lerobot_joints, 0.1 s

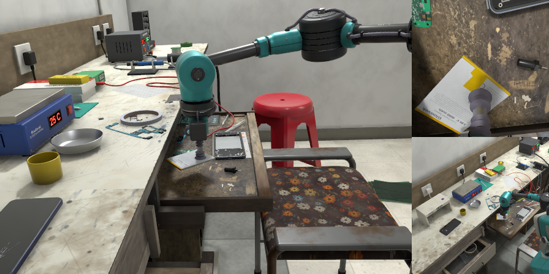R joints 124 43 -99 57 -85 80 99, 585 -280 42, 0 0 -100, -100 -8 0, 0. Torso joints 248. Camera 515 421 362, 7 -93 -36, -100 -6 -5
{"j1.pos": 124.0, "j2.pos": 42.7, "j3.pos": -99.2, "j4.pos": 56.7, "j5.pos": -85.5, "j6.pos": 80.2, "j7.pos": 99.5, "grip.pos": 0, "t1.pos": 247.6}

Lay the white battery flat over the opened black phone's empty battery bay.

{"j1.pos": 124.4, "j2.pos": 46.9, "j3.pos": -98.8, "j4.pos": 58.2, "j5.pos": -85.7, "j6.pos": 80.8, "j7.pos": 87.2, "grip.pos": 0, "t1.pos": 247.6}
